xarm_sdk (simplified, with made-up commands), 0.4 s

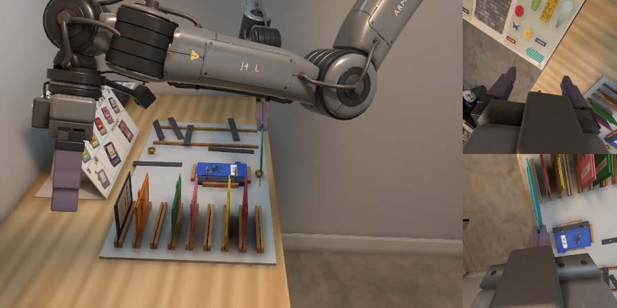R 138 -86 1029, 15 35 -92, 87 -49 -5, 4. L 634 266 1177, 25 28 -93, -12 -94 -31, 94. Base. Camera 657 779 1496, -39 -78 -48, -90 43 4
right.set_servo_cartesian([138.3, -86.2, 1029.4, -177.0, -22.3, 59.2])
right.set_gripper_position(34)
left.set_servo_cartesian([634.5, 266.3, 1177.0, -161.5, -11.7, -10.9])
left.set_gripper_position(850)
base.move(0.0, 0.0, 0.0)

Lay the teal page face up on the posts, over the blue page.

right.set_servo_cartesian([109.9, -166.8, 1031.3, -156.0, -32.2, 31.4])
right.set_gripper_position(0)
left.set_servo_cartesian([634.7, 265.9, 1176.9, -161.5, -11.7, -10.9])
base.move(0.0, 0.2, 0.0)
